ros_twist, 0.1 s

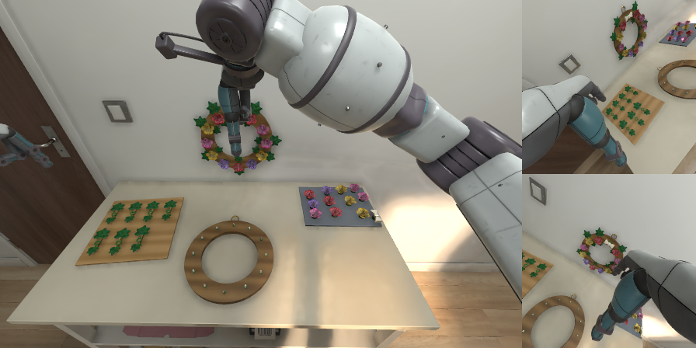R 645 50 440, 0 0 -100, 100 0 0, 85, tips 21 -14 152, 22 129 153, 8 54 93. L 584 573 359, -12 -4 -99, -94 34 10, 86, tips 21 14 152, 22 -129 153, 8 -55 93. Base. Head 0 38. Camera 195 0 669, 79 0 -62, 0 -100 0

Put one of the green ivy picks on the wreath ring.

right_twist: {linear: {x: 0.000, y: 0.000, z: 0.000}, angular: {x: 0.00, y: 0.00, z: 0.00}}
right_gripper: {position: 0.085}
right_thumb: {thumb_x: 0.000, thumb_y: 0.000, thumb_z: 0.000}
right_index: {index_x: 0.000, index_y: 0.000, index_z: 0.000}
right_middle: {middle_x: 0.000, middle_y: 0.000, middle_z: 0.000}
left_twist: {linear: {x: 0.103, y: -0.071, z: -0.142}, angular: {x: -0.12, y: 0.08, z: -0.66}}
left_gripper: {position: 0.085}
left_thumb: {thumb_x: 0.000, thumb_y: 0.000, thumb_z: 0.000}
left_index: {index_x: 0.000, index_y: 0.000, index_z: 0.000}
left_middle: {middle_x: 0.000, middle_y: 0.000, middle_z: 0.000}
cmd_vel: {linear: {x: 0.000, y: 0.000}, angular: {z: 0.00}}
head: {pan: 0.00, tilt: 0.00}
